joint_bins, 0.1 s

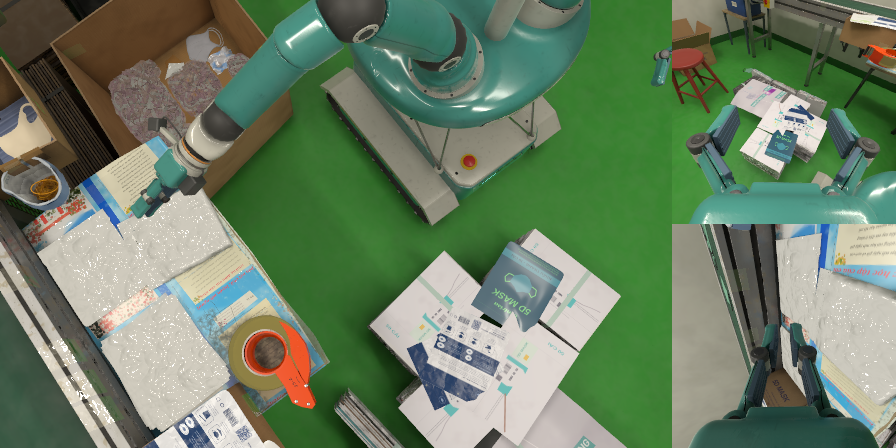R joints 101 9 107 -33 -19 -60, -7 -810 779, 0 -87 -50, 1 50 -87, 14. L joints -13 -6 142 107 28 39, 416 29 898, 59 -75 -29, -78 -63 3, 96. Torso joints 281. Camera 406 -679 1809, -17 12 -98, 60 80 -1

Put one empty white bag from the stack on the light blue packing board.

128 127 128 126 129 130 36 128 128 128 128 128 128 255 128
